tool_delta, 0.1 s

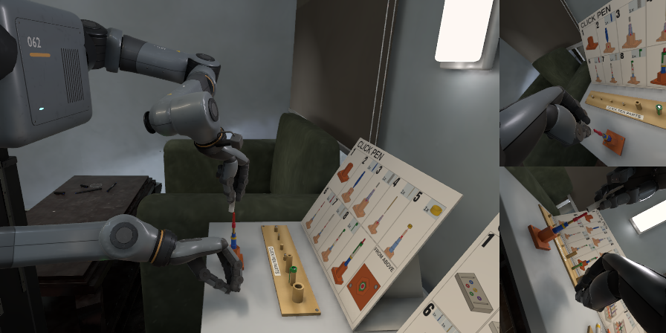R -31 414 557, 56 82 -14, 75 -42 52, 0, tips 17 41 123, 24 52 124, 6 50 124, -13 51 121. L -30 289 705, 0 100 -1, -51 -1 -86, 2, tips 17 -38 123, 24 -55 125, 6 -57 124, -13 -42 56. Base. Camera 466, 1 30 95, 100 -3 0

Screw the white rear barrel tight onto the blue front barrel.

R500500500t500503500i500497499m500500499r499501500 L501500501500501500498t502486495i499508497m500507497r500500500 B500500500
